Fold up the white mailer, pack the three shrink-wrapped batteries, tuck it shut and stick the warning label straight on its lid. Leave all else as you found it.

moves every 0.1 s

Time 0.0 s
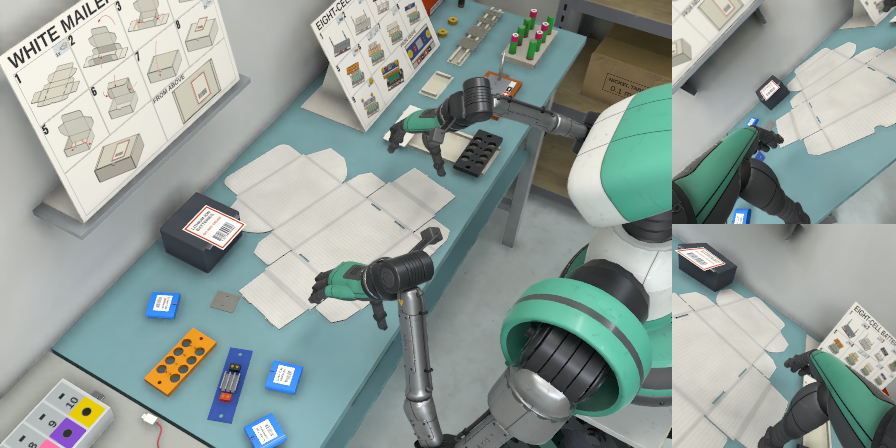C548 R536765536499600500419499559096t515488623i521606624m504606625r487607622l472604602e628757544 L505766446499600500581500441096t515512623i521394624m504394625r487393622l472396602e541783379

hold
B497498502
B488491508
B477483516
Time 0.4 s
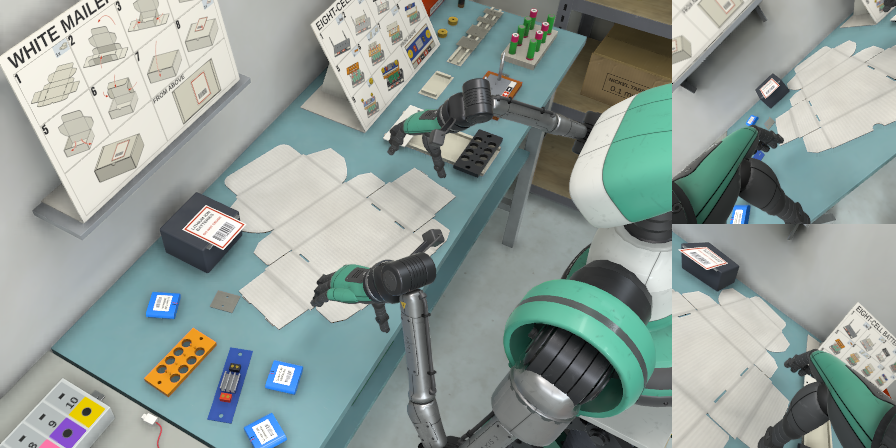C548 R536766535500600500418500558096t515488623i521606624m504606625r487607622l472604602e630757544 L507767444500600500581500442096t515512623i521394624m504394625r487393622l472396602e544783379

B468476523
B464473526
B463472526
B467475523
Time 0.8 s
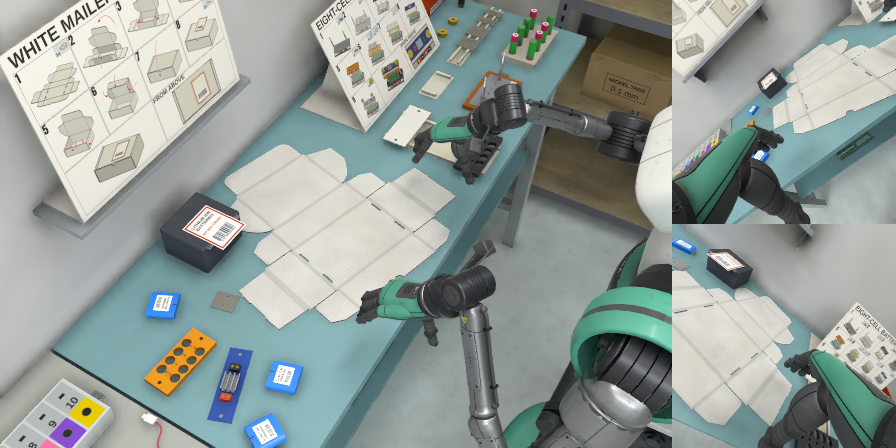C548 R548765530499600500415499552096t515488623i521606624m504606625r487607622l472604602e640757545 L526766437499600500585501447096t515512623i521394624m504394625r487393622l472396602e566783374

B474481518
B485489511
hold
hold
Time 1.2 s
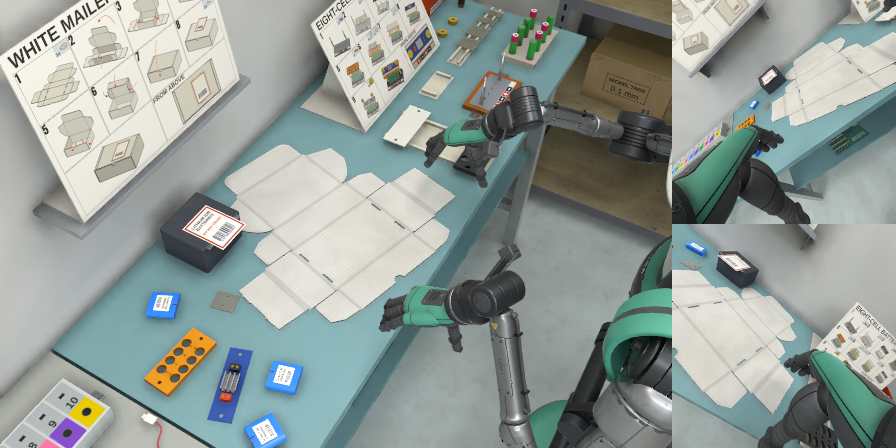C548 R554765527499600500413499549096t515488623i521606624m504606625r487607622l472604602e645757546 L535766434499600500587501451096t515512623i521394624m504394625r487393622l472396602e578783372

hold
hold
hold
hold
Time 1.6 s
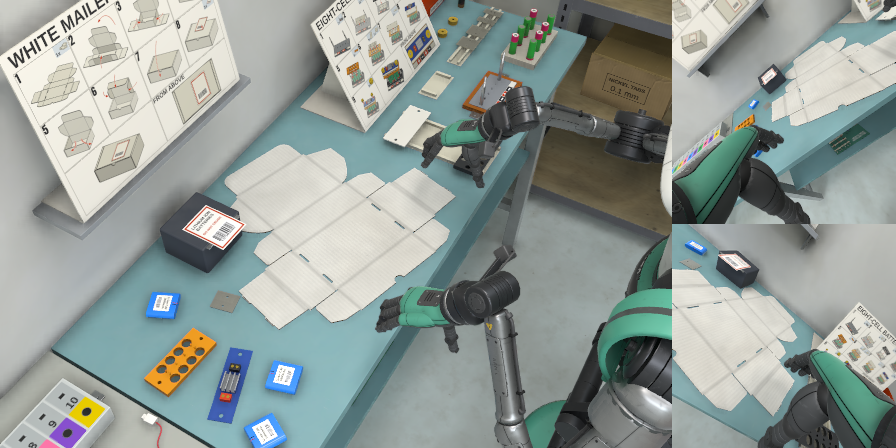C548 R553765527499600500413499549096t515488623i521606624m504606625r487607622l472604602e644757546 L534766434499600500587500451096t515512623i521394624m504394625r487393622l472396602e577783372

hold
hold
R494499503499504498500t500502501i500498501m500498500r500498500l500499501 L481500512500503499500t500498501i500502501m500502500r500502500l500501501e482487495
R490498507498508497500t500505501i500495501m500495500r500495500l500497502 L464500523500505499500t500496501i500505501m500505500r500505500l500503502e465475493
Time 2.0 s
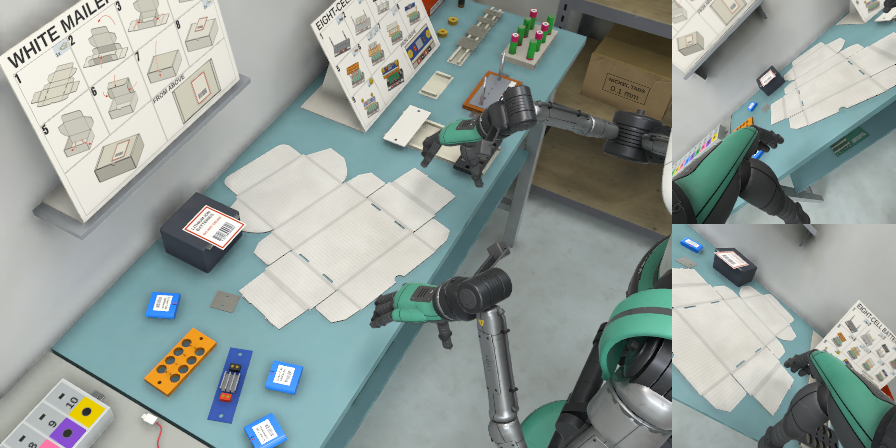C548 R552765528501600499415501552096t515489623i521605625m504605625r487605622l472604603e643757545 L529766437500600500585500448096t515511623i521395625m504395625r487394622l472396603e574781371

R486498510498509496500t500504501 L455500527499506499500t500496501r500505500e464476504
R486500510498509496500t500505501i500495500m500495500r500495500 L454501528500506499500t500494501i500505500m500505500r500505500e472483517
R487498510498509497500t500505501i500498500m500499500r500496500l500497502 L455499529500506500500t500495501i500502500m500501500r500504500l500503502
R489499510499508498500t500514502i500494501m500497500 L456499529500506500500t500486502i500507501m500503500
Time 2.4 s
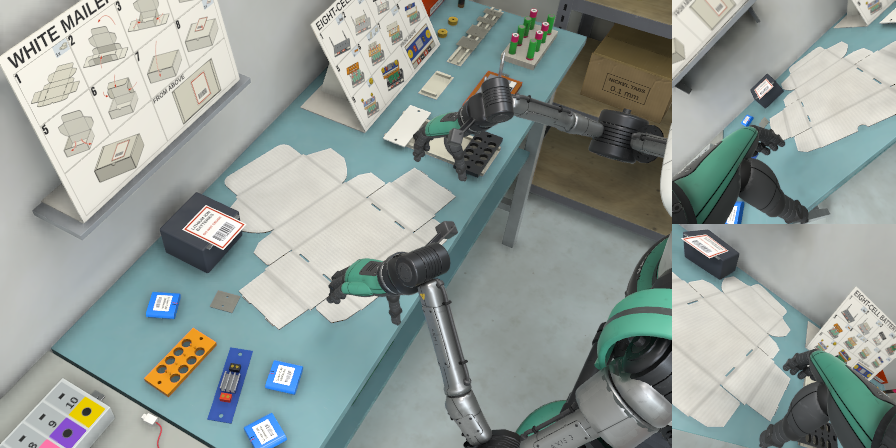C548 R547765532506600495423508563089t515495625i521599625m504601625r488599622l472600605e636755543 L510766449502600498580497441089t515504625i521401625m504400625r488401622l472400605e561772377

R489500510499506498500t500502500i500498500m500499500r500499500 L455499528500506500500t500498500i500502500m500501500
R488501511499506498500t500508501i500494501m500496500 L455500528500506500500t500491501i500506501m500504500
R488501511499505499500t500494499i500502500m500499500 L455501529500505500500t500506499i500497500m500501500
R488501511499504499500 L455501529500505500500i500497500
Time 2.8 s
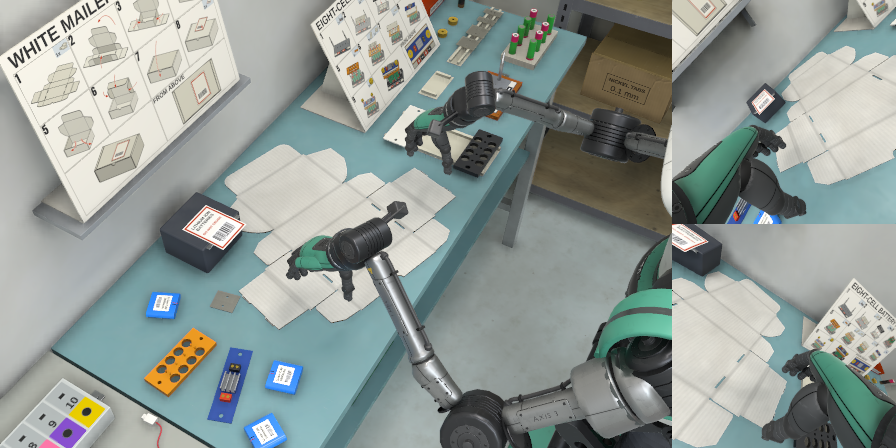C548 R542765536508599493428510568079t515502626i521594626m504598625r488599622l472599605e631753542 L494767460504600497576495435079t515498626i521406626m504402625r488401622l472401605e552764389

R489502510499503499500i500504499 L456501528500505501500
R489504511499503499500 L458502526500505501500
R489507511 L462503523500504501500
R489514512 L466504520501503501500
